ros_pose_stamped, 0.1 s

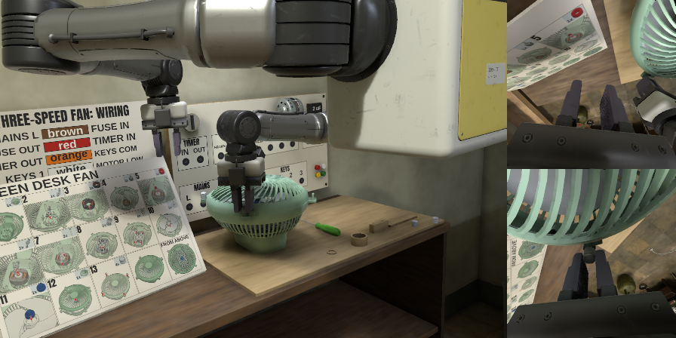R 416 59 165, 0 0 -100, -78 -63 0, 14. L 542 163 294, 0 0 -100, -56 -83 0, 28. Base. Camera -314 591 431, 77 -60 -20, -62 -78 -6
right_pose: {position: {x: 0.4155, y: 0.0586, z: 0.1655}, orientation: {x: -0.903, y: 0.430, z: 0.002, w: 0.002}}
right_gripper: {position: 0.0143}
left_pose: {position: {x: 0.5421, y: 0.1629, z: 0.2939}, orientation: {x: -0.956, y: 0.292, z: -0.002, w: 0.000}}
left_gripper: {position: 0.0283}
base: {forward: 0.0000, left: 0.0000, turn_left: 0.000}

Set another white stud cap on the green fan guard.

right_pose: {position: {x: 0.4155, y: 0.0576, z: 0.1633}, orientation: {x: -0.903, y: 0.430, z: 0.002, w: 0.001}}
right_gripper: {position: 0.0094}
left_pose: {position: {x: 0.5419, y: 0.1627, z: 0.2938}, orientation: {x: -0.956, y: 0.292, z: -0.002, w: 0.000}}
